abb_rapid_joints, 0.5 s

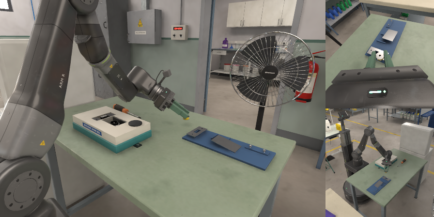R joints -18 38 98 -71 59 -53, 620 -27 94, 41 -72 -56, -87 -50 0, 22. Torso joints 319. Base. Camera 20 -451 371, 70 63 -33, 67 -74 1
MoveAbsJ [-18.3,37.8,97.8,-71.5,58.8,-52.9], vmax, fine, tool0;
g_MoveTo 22.3;
Set_torso [318.6];
Set_base [0.0,0.0,0.0];

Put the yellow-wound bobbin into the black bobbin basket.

MoveAbsJ [-28.3,26.6,114.3,-80.9,50.6,-48.9], vmax, fine, tool0;
g_MoveTo 19.8;
Set_base [0.1,0.0,0.0];
